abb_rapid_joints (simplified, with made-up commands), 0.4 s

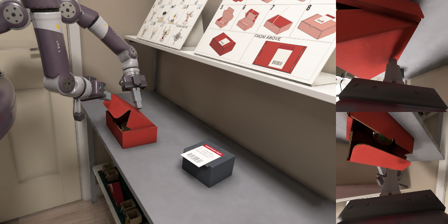R joints -18 0 63 112 -17 -59 -19, 434 -8 170, 74 51 -44, -65 69 -31, 0. L joints -6 53 15 64 -135 -54 66, 566 5 111, -1 -57 -82, 100 -2 -1, 0. Torso joints 660. Base. Camera 189 -820 454, 49 79 -37, 86 -51 7
T_ROB_R: MoveAbsJ [-18.3,-0.2,63.1,111.5,-16.8,-58.8,-18.5], v10, fine, tool0;
T_ROB_R: g_MoveTo 0.0;
T_ROB_L: MoveAbsJ [-6.3,53.5,15.4,63.8,-134.9,-53.7,65.7], v10, fine, tool0;
T_ROB_L: g_MoveTo 0.0;
Set_torso [660.1];
Set_base [0.0,0.0,0.0];

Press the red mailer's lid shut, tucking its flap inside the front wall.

T_ROB_R: MoveAbsJ [-19.1,5.7,66.2,105.9,-13.8,-62.5,-20.0], v80, fine, tool0;
T_ROB_L: MoveAbsJ [-6.3,55.3,14.3,61.8,-136.2,-55.9,66.3], v20, fine, tool0;
Set_base [0.0,0.2,0.0];
